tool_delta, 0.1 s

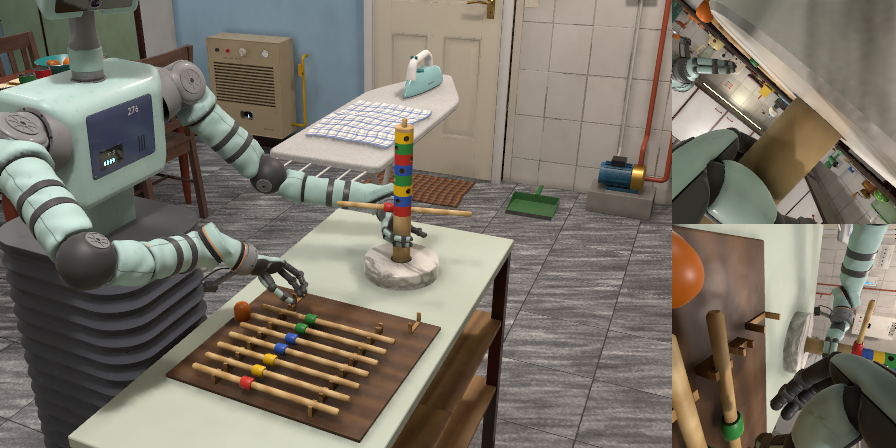R -98 760 1289, 65 67 -35, 47 0 88, 22, tips 13 22 104, 17 56 106, 4 57 105. L 158 738 1491, 73 0 -69, 69 0 73, 36, tips 12 -15 105, 18 -64 105, 3 -63 105. Base. Camera 1657, -1 42 91, 100 2 0

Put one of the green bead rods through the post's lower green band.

R501501502500500500499t500500500i500500500m500500500 L500500500t500500500i500500500m500500500 B500500500
